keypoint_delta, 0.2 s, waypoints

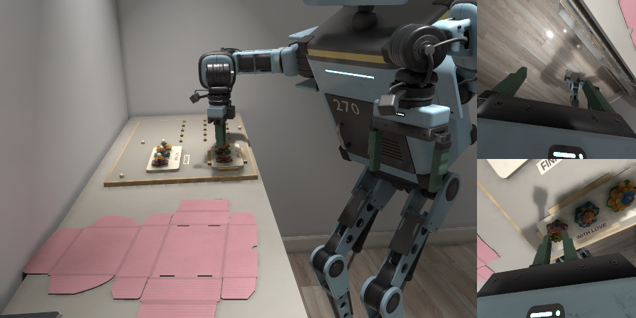R -64 399 1301, 0 100 1, 21 -1 98, 22. L 274 277 698, 0 100 0, -55 0 83, 110. Base. Camera 491, -1 33 94, 100 2 0

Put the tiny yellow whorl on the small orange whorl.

R506506500500501504498501495 B500500500
